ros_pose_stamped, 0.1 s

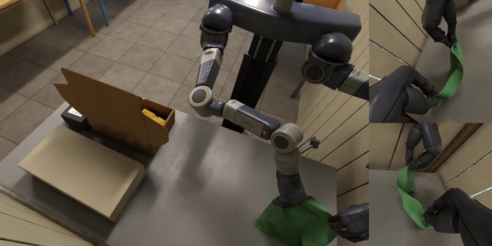R 539 221 964, 1 0 -100, 73 68 1, 0, tips 16 50 122, 21 56 127, 3 45 123, -13 47 122, -28 49 110. L 549 378 964, 0 0 -100, -68 73 0, 0, tips 16 -37 125, 22 -51 126, 7 -50 126, -12 -47 122, -28 -49 109. Base. Camera 858 -24 1642, -55 -21 -81, -40 92 4
right_pose: {position: {x: 0.5389, y: 0.2208, z: 0.9643}, orientation: {x: 0.401, y: 0.916, z: 0.002, w: 0.003}}
right_gripper: {position: 0.0000}
right_thumb: {thumb_x: 0.0160, thumb_y: 0.0505, thumb_z: 0.1224}
right_index: {index_x: 0.0215, index_y: 0.0557, index_z: 0.1271}
right_middle: {middle_x: 0.0029, middle_y: 0.0452, middle_z: 0.1233}
right_ring: {ring_x: -0.0127, ring_y: 0.0469, ring_z: 0.1220}
right_little: {little_x: -0.0278, little_y: 0.0487, little_z: 0.1096}
left_pose: {position: {x: 0.5491, y: 0.3781, z: 0.9635}, orientation: {x: 0.368, y: -0.930, z: 0.000, w: 0.002}}
left_gripper: {position: 0.0000}
left_thumb: {thumb_x: 0.0162, thumb_y: -0.0374, thumb_z: 0.1251}
left_index: {index_x: 0.0221, index_y: -0.0510, index_z: 0.1259}
left_middle: {middle_x: 0.0072, middle_y: -0.0498, middle_z: 0.1264}
left_ring: {ring_x: -0.0124, ring_y: -0.0467, ring_z: 0.1219}
left_little: {little_x: -0.0278, little_y: -0.0490, little_z: 0.1094}
base: {forward: 0.0000, left: 0.0000, turn_left: 0.000}

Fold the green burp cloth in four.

right_pose: {position: {x: 0.5417, y: 0.2046, z: 0.9918}, orientation: {x: 0.413, y: 0.911, z: 0.001, w: 0.001}}
right_thumb: {thumb_x: 0.0197, thumb_y: 0.0790, thumb_z: 0.1047}
right_index: {index_x: 0.0191, index_y: 0.0301, index_z: 0.1155}
right_middle: {middle_x: 0.0050, middle_y: 0.0387, middle_z: 0.1198}
right_ring: {ring_x: -0.0127, ring_y: 0.0474, ring_z: 0.1220}
right_little: {little_x: -0.0278, little_y: 0.0491, little_z: 0.1096}
left_pose: {position: {x: 0.5500, y: 0.3644, z: 0.9907}, orientation: {x: 0.386, y: -0.923, z: 0.000, w: 0.003}}
left_gripper: {position: 0.0001}
left_thumb: {thumb_x: 0.0196, thumb_y: -0.0760, thumb_z: 0.1051}
left_index: {index_x: 0.0181, index_y: -0.0282, index_z: 0.1146}
left_middle: {middle_x: 0.0047, middle_y: -0.0381, middle_z: 0.1200}
left_ring: {ring_x: -0.0124, ring_y: -0.0466, ring_z: 0.1219}
base: {forward: -0.0001, left: -0.0001, turn_left: 0.000}
